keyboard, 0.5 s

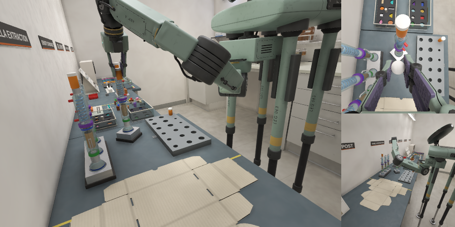R -218 77 724, -18 91 38, 89 -1 45, 23. Base. Camera 1200, -3 36 93, 100 8 0

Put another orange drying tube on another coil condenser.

> a77 r49 s80 q18 x3
